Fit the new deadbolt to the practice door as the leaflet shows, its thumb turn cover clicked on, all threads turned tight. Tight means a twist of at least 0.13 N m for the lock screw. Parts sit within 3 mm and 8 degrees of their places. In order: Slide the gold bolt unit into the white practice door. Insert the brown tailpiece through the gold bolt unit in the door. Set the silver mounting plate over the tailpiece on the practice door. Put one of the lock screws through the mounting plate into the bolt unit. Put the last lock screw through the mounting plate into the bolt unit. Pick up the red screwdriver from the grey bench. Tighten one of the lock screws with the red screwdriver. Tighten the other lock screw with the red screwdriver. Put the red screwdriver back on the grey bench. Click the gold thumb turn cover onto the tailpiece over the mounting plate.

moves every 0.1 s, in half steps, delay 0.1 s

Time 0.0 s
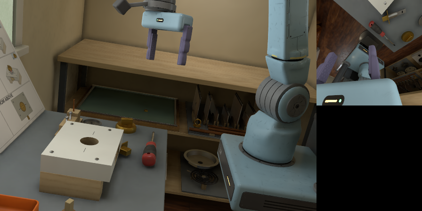C519 R503541439501599483426512566072e573467481

hold
R501514498501494503500
R505534496504482509460
R506544494508470514500
R505542496509458520500
R505538496511452521500
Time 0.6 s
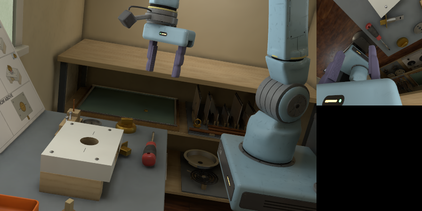C519 R504548438496599486415504553047e573467480

R507534497512450522500
R507532497515450521500
R507532497516450519500
R508532495519450519500
R508532495519450519500
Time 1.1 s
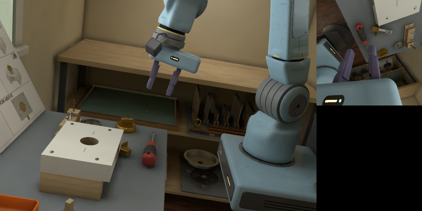C519 R506558438481598494402482506032e575467479

R510528495520452517500
R513528494523454516500
R515528495526454516500
R515528495526454516500
R509528496527452514500
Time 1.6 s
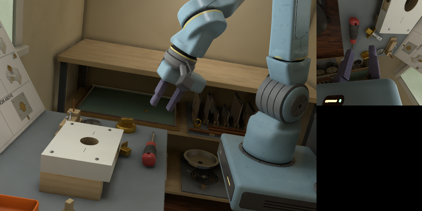C519 R509566436467594503414471458032e575467476

R500530500528454512500
R490532505530456512500
R482532506530456512500
R478536505527462510500
R477540507522472506500
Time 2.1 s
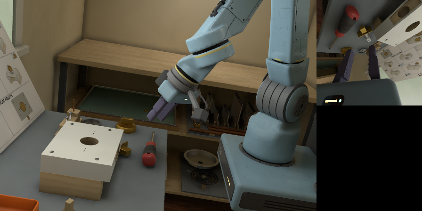C519 R507574437453588511444480419032e572469470

R482530506514484504500
R492512502
hold
R500500500500500500500
hold
R497510505497502501500
